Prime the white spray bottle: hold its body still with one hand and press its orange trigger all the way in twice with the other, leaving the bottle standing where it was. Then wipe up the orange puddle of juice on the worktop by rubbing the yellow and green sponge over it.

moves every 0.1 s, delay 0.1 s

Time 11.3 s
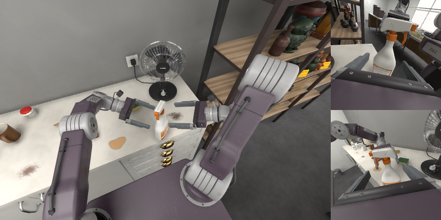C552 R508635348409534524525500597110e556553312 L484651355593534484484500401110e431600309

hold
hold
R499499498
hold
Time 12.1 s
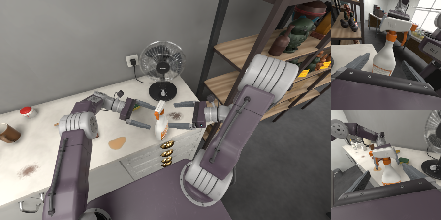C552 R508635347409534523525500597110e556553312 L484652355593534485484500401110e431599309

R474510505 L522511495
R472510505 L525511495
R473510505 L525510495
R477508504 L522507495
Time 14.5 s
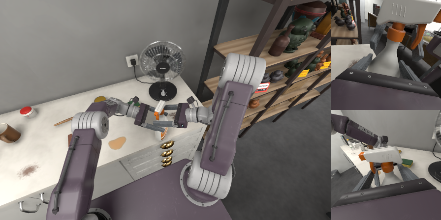C552 R490643352409534524526500597084e547557322 L501659352593534484484499401090e440599310

R499499499500500500460
R499499499500500500460
R499499499500500500460
R500499500500500500460
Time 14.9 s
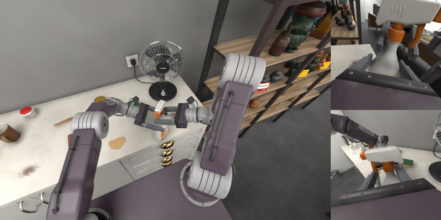C552 R490643352409534524526500597049e547557322 L501659352593534484483500401090e440599310

R499498498500500500490 L500501499
R499498498499500500490
R499498497499500500490
R499498497499500500490 L500501499
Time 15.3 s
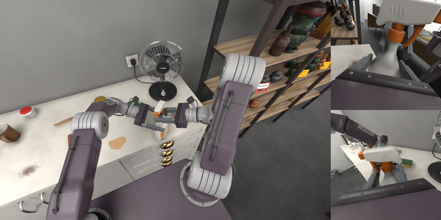C552 R490643352409534524525499597045e547557322 L501659352593534484483499401089e440599310

hold
hold
hold
hold
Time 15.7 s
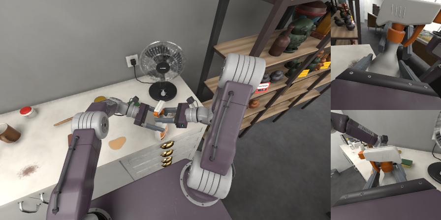C552 R490643352409534524525498597045e547557322 L501659352593534484483499401089e440599310

R499498497498500500539
hold
hold
L499502498501500500504
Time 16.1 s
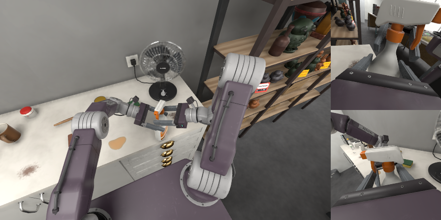C552 R490643352409534524525499597082e547557323 L501658352593534484483500401088e440599311

hold
hold
R500499499
R500499499500500500460
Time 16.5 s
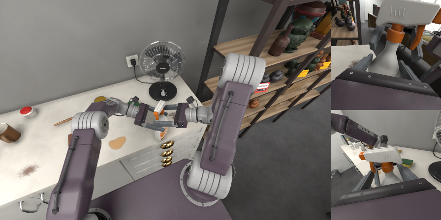C552 R490643352409534524525500597084e547557323 L501658352593534485483500401088e440599311

R499499499500500500460
R499499499500500500460
R500499500500500500460 L500502499
R499498499500500501490
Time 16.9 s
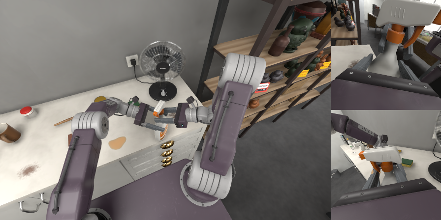C552 R490643352409535524525499597046e547557322 L501658352593534484483500401087e440599311

R499498498499500501490
R499498498499500501490
R499498498498500500490
hold
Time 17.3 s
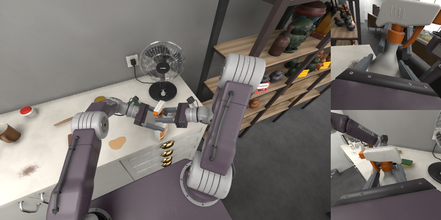C552 R490643352409534524525498597045e547557323 L501658352593534484483500401087e440599311

hold
hold
hold
hold
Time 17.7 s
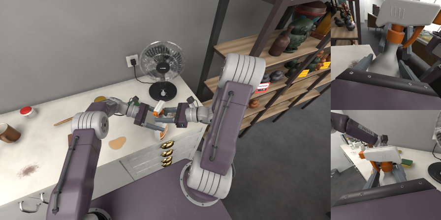C552 R490643352409534524525498597045e547557323 L501658352593534484483500401087e440599311

R499498498498500501539
hold
hold
hold
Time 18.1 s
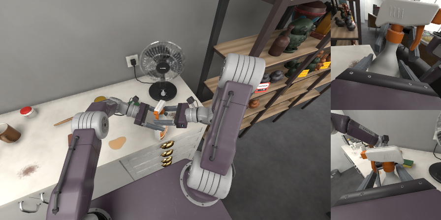C552 R490642352409534523525499597081e547558323 L501658352593534484483500401087e440599311

R500500499499501500526 L500503499499500501524
hold
hold
L500500499500500500500
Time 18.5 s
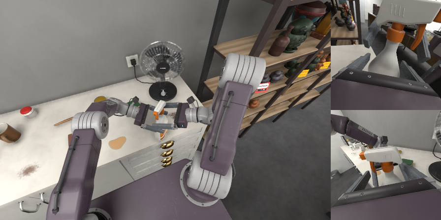C552 R490642352409534524525500597110e547557323 L501659352593534485484500401104e440599311

R502498498 L497498499
R511495495 L490495499
R522491491 L481492501
R535487484 L470488503
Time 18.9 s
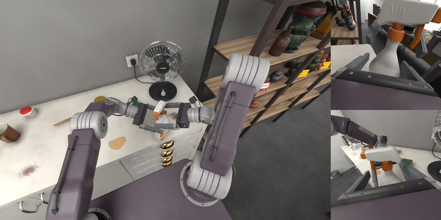C552 R493641351409534524526500597110e549557321 L499658352593534485484500401110e440598310

R543485477 L463488507500498501488
R544486468 L464493513499493502500
R539489463 L467501519499489503500
R530492467 L470506524499485504500
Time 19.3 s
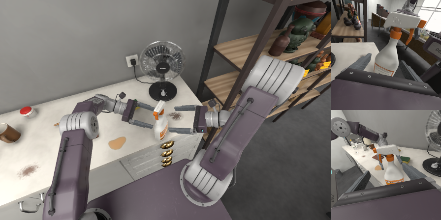C552 R508637343409534525526500596110e558553310 L486655356593536488488499401098e432598309

R521495475 L472510527498482506500
R510497486 L472511529498481506500
L472511529498482506500
L472511529498482506500
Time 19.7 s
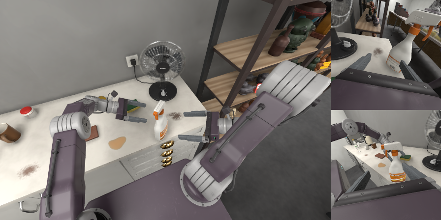C552 R518634333409534525526500597110e563551302 L473659369589543512515496401098e426597308

R499500499500499499500 L471511528498481506500
L471511528499481507500
R500499498 L471511528499481507500
L471511527498481506500
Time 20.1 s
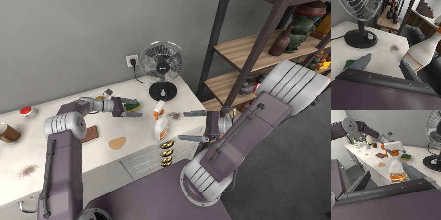C552 R518634332409535524525500597110e563551302 L461664382579551533540496409098e423596307

L471511527498481506500
L470510528498481506500
L471510526499482506500
L477508520499486505500
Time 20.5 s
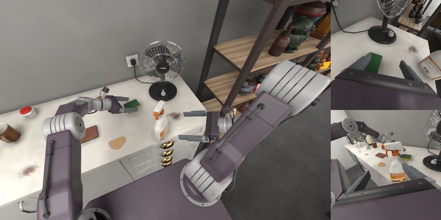C552 R518634333409535524525500597110e563551302 L449669394564558550563497423098e422597307

L484505514499490504500
L492502507500494503500
hold
hold
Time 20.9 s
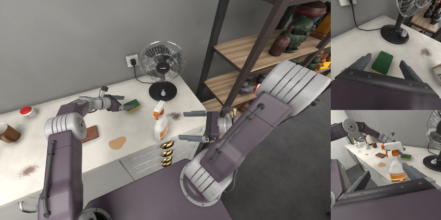C552 R518634332409535524525500597110e563551302 L443671399554562557573500431098e423597307

hold
L500501499
L501508503
L503516506
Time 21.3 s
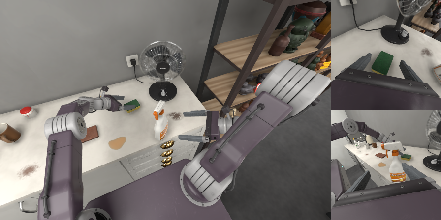C552 R518634333409534524525500597110e563551302 L443672399554562557573500431098e423597307

L506522509
L507524510500499500500
L507522508
L506516505
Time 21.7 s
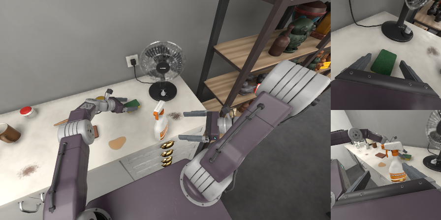C552 R518634333409535524525500597110e563551302 L446680403554562557573500431098e424609309

L503508502
hold
hold
L499499499500500500460
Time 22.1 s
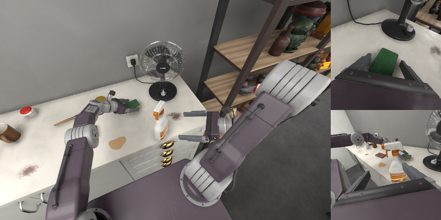C552 R518634332409535524525500597110e563551302 L447685404553562557573500432098e426617309

L499499499500500500460
L499500499500500500460
L500499499501500500460
L500499499501500500490
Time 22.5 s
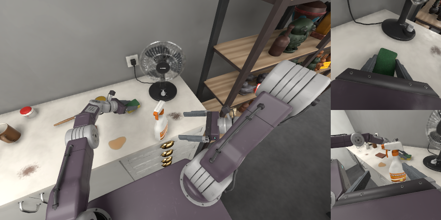C552 R518634332409535524525500597110e563551302 L447685405553562557573500432060e426618309

L499499499500500500490
L499500498500500500490
hold
hold
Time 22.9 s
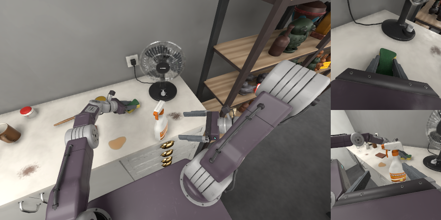C552 R518634333409534524525500597110e563551302 L447684405554562558573501432043e426617309

hold
hold
hold
L499490496
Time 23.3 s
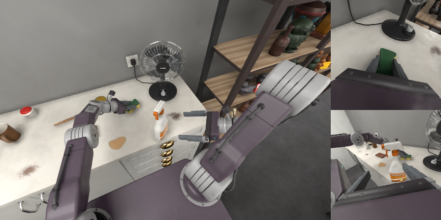C552 R518634333409534524525500597110e563551302 L447684405553562558573501432043e425617309

L498481490
L496476478
L494479465
L493486454
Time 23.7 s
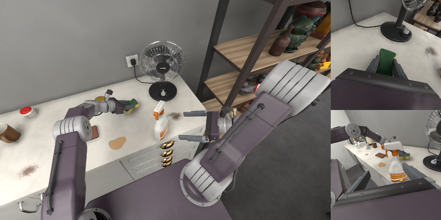C552 R518634332409534524525500597110e563551302 L446678399553561558573501432042e425603308

L491494447
L490499443499501499500
L490501443
L491501443
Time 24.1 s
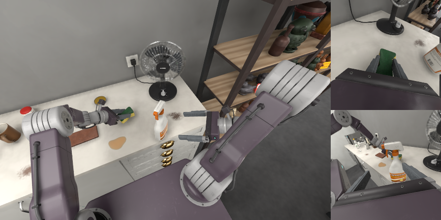C552 R518634333409534524525500597110e563551302 L442675378553561558574501432042e420584303

L491501444
L492505448
L493511455
L495513467
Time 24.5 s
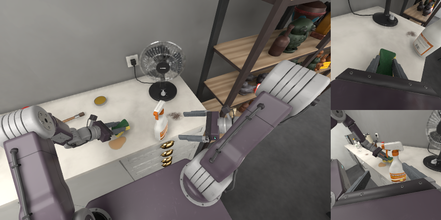C552 R518634333409534524525500597110e563551303 L438677356553561558574500432042e414576296

L496512478
L498508489
hold
hold
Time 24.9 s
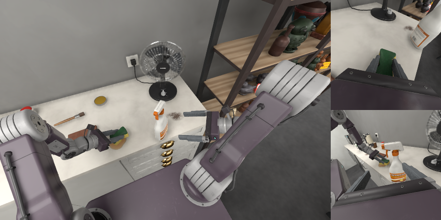C552 R518634333409535524525500597110e563551303 L437681348554561558573500432042e409578294

L500499499
hold
L500503499
L500511499
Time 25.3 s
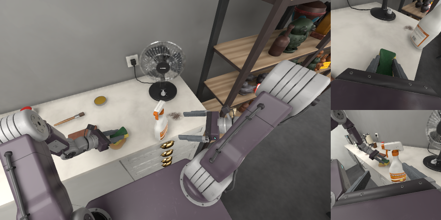C552 R518634333409535524525500597110e563551302 L437681348554562557573500432042e409578294

L494514498
L482509495
L474504489
L477503479
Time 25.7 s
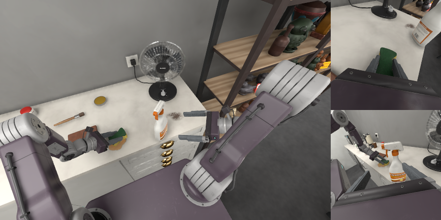C552 R518634333409534524525500597110e562551303 L432685347554561558573500431043e406582294

L487502472
L501502468
L514502471
L526502479
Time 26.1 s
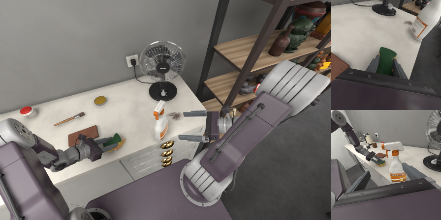C552 R518634333409535524525500597110e563551303 L429685338554561558573500432043e400581289

L531501491
L530501505
L523501518
L512502527
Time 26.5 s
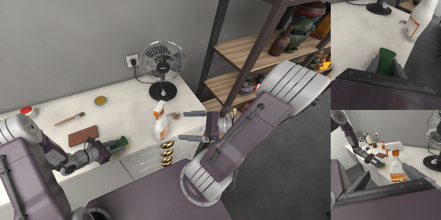C552 R518634333409535524525500597110e563551303 L439685335554561558573500432043e405580293

L498502530
L484501528
L474501520
L469501507
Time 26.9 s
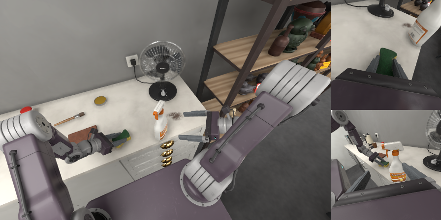C552 R518634333409534524525500597110e562551303 L438685347554561557573500431043e409581296

L470501493
L476502480
L487502472
L501501469
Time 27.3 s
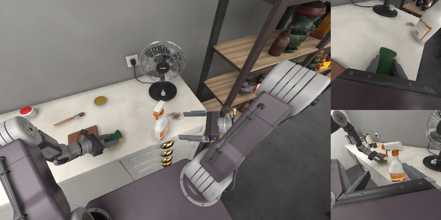C552 R518634333409534524525500597110e563551302 L429685344554561558573500432043e402582292

L515501472
L526501479
L530501491
L530502505
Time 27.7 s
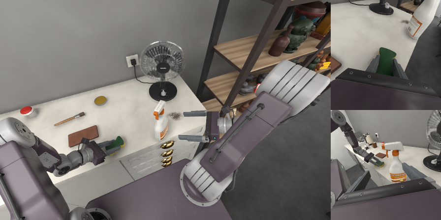C552 R518634333409535524525500597110e563551303 L434685334554561558573500432043e401580289

L523502518
L512501527
L498501530
L485501528
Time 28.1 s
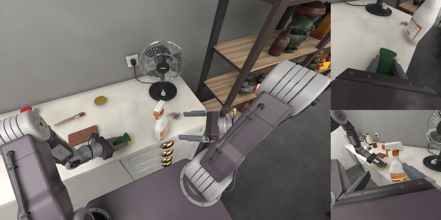C552 R518634333409534524525500597110e563551303 L442685341554562557573500432043e408580295

L480501521
L486502511
L494502503
L498501500500499501500
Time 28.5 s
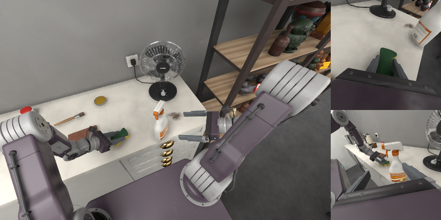C552 R518634333409534524525500597110e563551303 L437685348555561557573499431043e408582296

hold
hold
L499491504
L500480509
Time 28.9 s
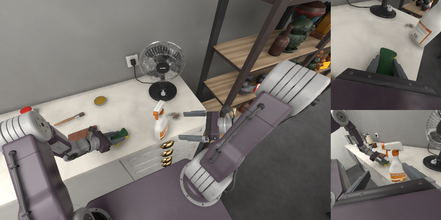C552 R518634333409534524525500597110e563551303 L437685348554562557573500432043e408582296

L503475521
L506476533
L508485545
L510494553
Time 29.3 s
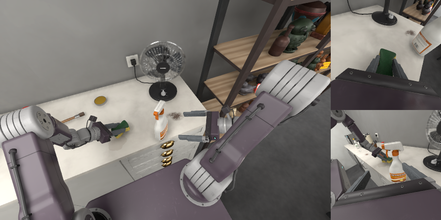C552 R518634333409535524525500597110e563551303 L439676359554562557573500432042e414576296

L510499556
L509500556
L509500555
L509502553
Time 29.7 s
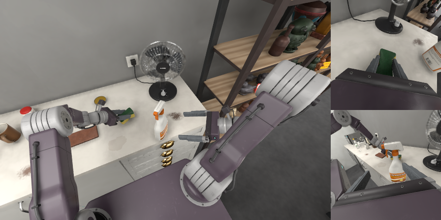C552 R518634332409535524525500597110e563551302 L443676379554562557573499431042e420584302

L507511545
L505519536
L503520524
L502516515
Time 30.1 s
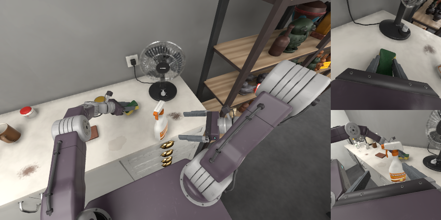C552 R518634332409535524525500597110e563551302 L447681400554562557573499431042e424602308

L500509507
hold
hold
L499502500
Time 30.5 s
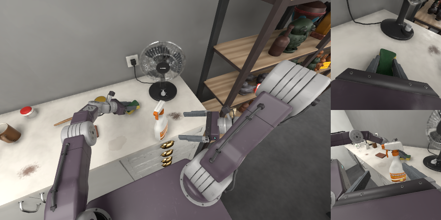C552 R518634333409534524525500597110e563551303 L447684403554562557573500432042e425612309

hold
hold
hold
L499501499500500500540
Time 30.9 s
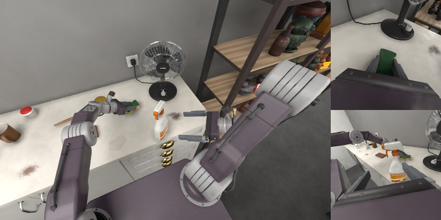C552 R518634333409534524525500597110e563551302 L447684403554562558573500432042e425613309

L499501499500500500540
L499501499500500500540
L499499498500500500516
hold
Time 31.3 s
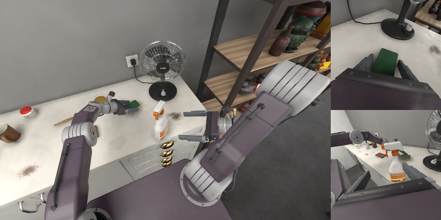C552 R518634332409535524525500597110e563551302 L447685403554562557573500432082e425613309

hold
L498495497501500500515
L496489495
L492479490
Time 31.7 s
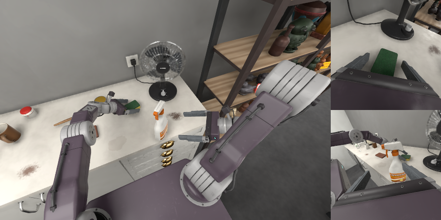C552 R518634332409534524525500597110e563551302 L447684402554562558573500432110e425612309

L488469485
L485462482
L484460481
L487465483
